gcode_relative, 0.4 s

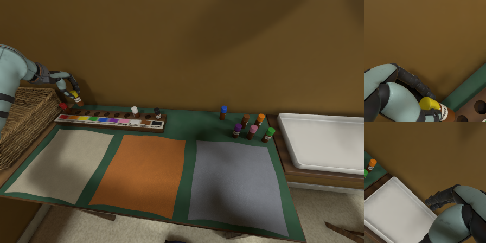R 422 -367 258, 0 0 -100, 100 0 0, 81, tips 13 -10 103, 18 89 104, 3 90 105. L 571 530 133, 0 0 -100, -99 -12 0, 14, tips 13 -24 105, 18 -50 106, 3 -52 105. Base. Head 12 34. Camera 215 18 468, 63 17 -76, 19 -98 -5

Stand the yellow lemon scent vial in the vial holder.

T2 G91 G1 X0.1 Y5.3 Z-37.2 A0.0 B0.0 C0.0 S0.2
